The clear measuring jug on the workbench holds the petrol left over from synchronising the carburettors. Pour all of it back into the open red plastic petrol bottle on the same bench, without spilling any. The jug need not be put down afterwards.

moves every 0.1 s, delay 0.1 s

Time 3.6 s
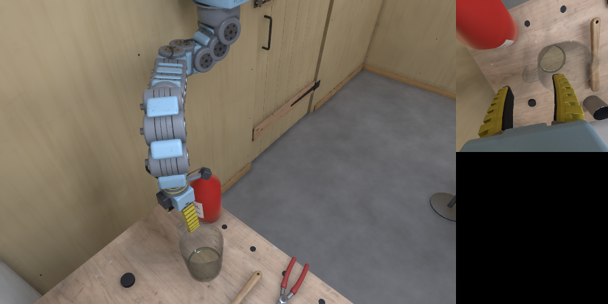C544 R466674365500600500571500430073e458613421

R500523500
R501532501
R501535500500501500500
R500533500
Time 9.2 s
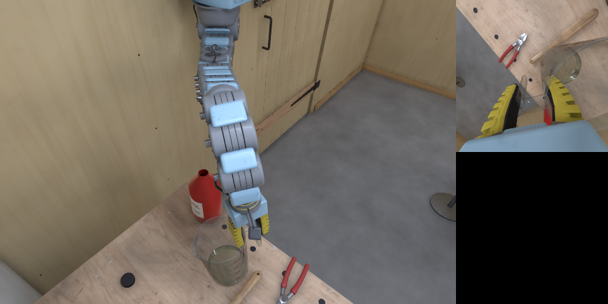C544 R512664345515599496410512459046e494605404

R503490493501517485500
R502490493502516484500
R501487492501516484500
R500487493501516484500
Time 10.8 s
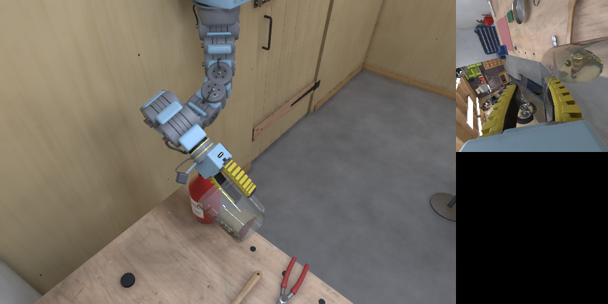C544 R507645363565558452450581530046e453647430

R493488532499507495500
R495492524500505496500e481498522
R497495515500503497500
R498496507
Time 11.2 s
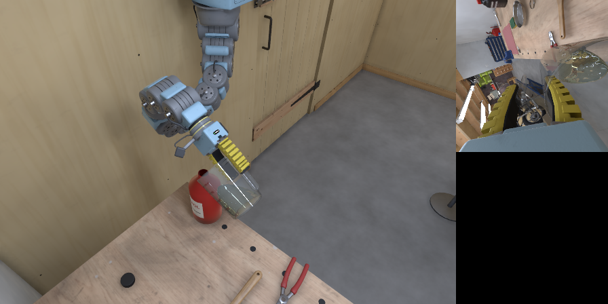C544 R505641376563554444459584535046e442649443

R498498501500500500500
hold
hold
R500499500
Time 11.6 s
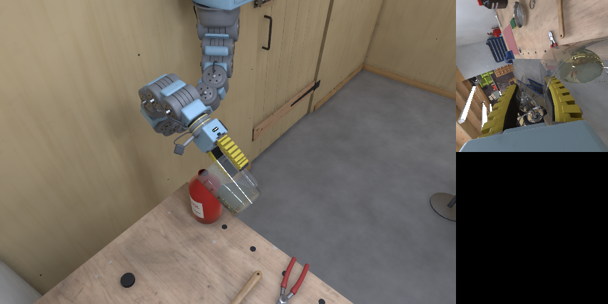C544 R504641377563554444459584535046e441648445

hold
hold
hold
hold
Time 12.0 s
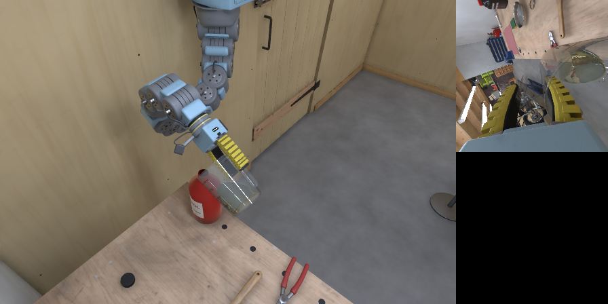C544 R504641377563554444459584535046e441648445

hold
hold
hold
hold
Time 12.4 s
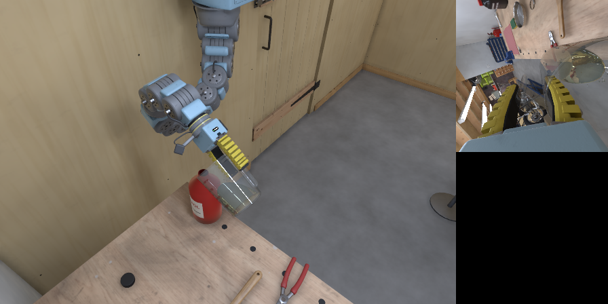C544 R504641377563554444459584535046e441648445

hold
hold
R499498501500501499500
R498496503499501498500
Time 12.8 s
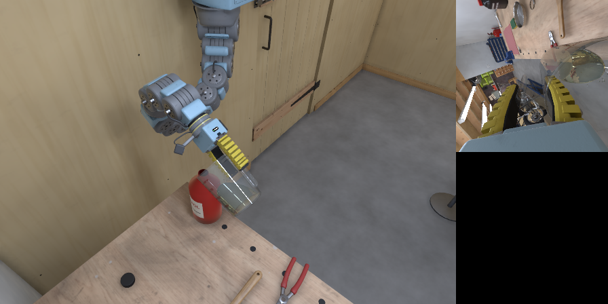C544 R504641377563554444460584535046e441648445

R496496503497500497500
R496496503497500496500
R496495503496500496500
R496494503496500496500
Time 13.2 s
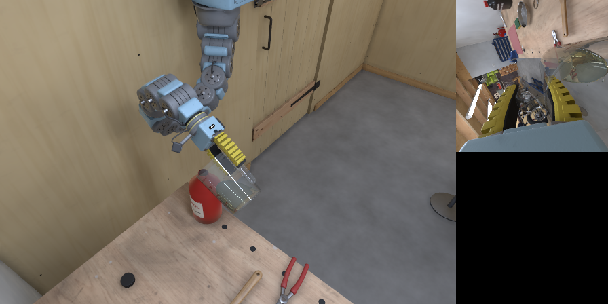C544 R503639379565548441464588532046e438650447

R496496504497499496500
R497498503498499497500
R498499501
R500498500499500499500
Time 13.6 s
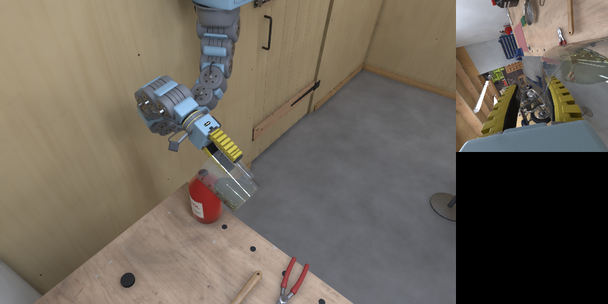C544 R501638380568542440468591528046e436653450

R500498500
R499499501
R499499501499500499500
hold
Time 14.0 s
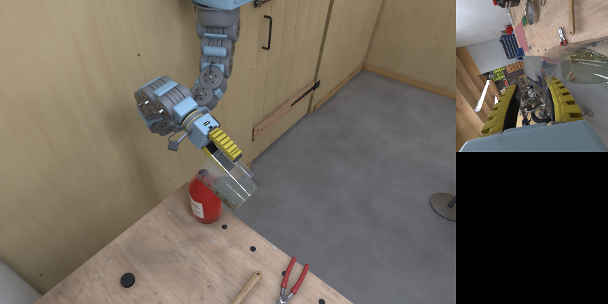C544 R501637380568541439469591527046e435653450

R499499500
R499498500499500499500
hold
R499499501
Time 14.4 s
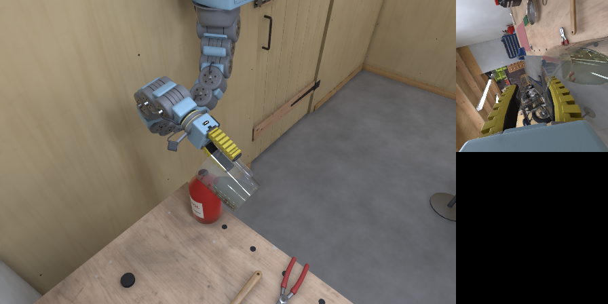C544 R501637380569539439470592526046e435654451

hold
R500498500499500499500
R500498500
R499499501
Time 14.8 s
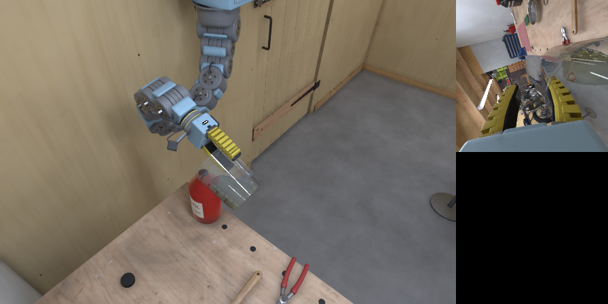C544 R500637380569538438471592525046e435655452

R499499501499500499500
hold
R499499501
hold
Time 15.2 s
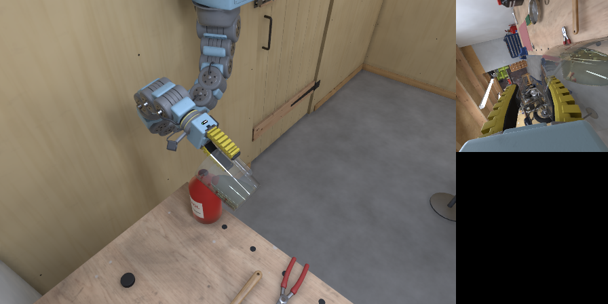C544 R500636381569537438472593525046e434656452

R499499500499500499500
R500499500
R499499501
R499498501499500499500
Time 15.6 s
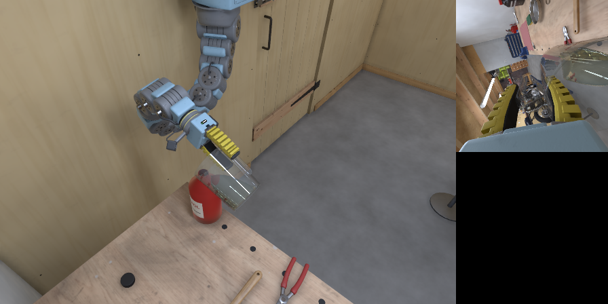C544 R500636381570536438473593524046e434656453

hold
R499499501
hold
R499498500499500499500
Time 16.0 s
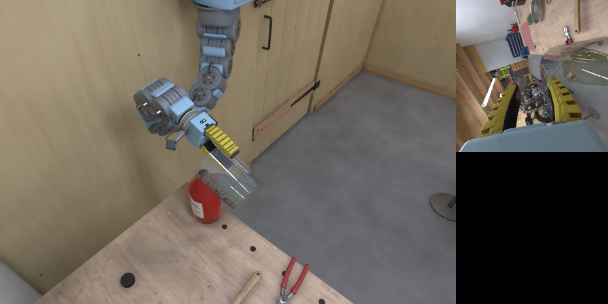C544 R499636382570535437474594523046e434657453

R499498500
R499499501499500499500
hold
R499499500
